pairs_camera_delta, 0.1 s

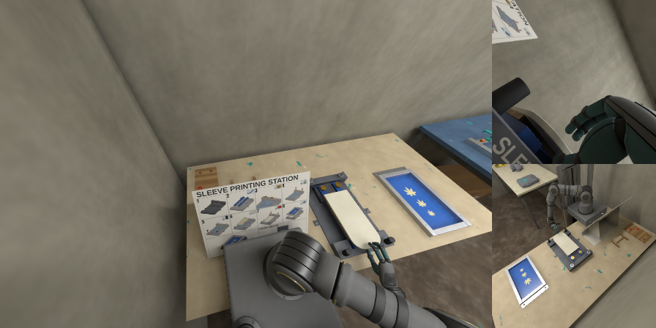R 466 317 613, 7 -43 90, -2 -90 -43, 28, tips 12 18 104, 18 58 105, 4 59 105. Base. Camera 737, 0 -64 -77

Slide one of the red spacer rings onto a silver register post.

position x=-2 y=+10 z=-20 grip=-2 thumb thumb_x=+0 thumb_y=+2 thumb_z=+0 index index_x=+0 index_y=+0 index_z=+0 middle middle_x=+0 middle_y=+0 middle_z=+0 | base forward=+0 left=+0 turn_left=+0.0
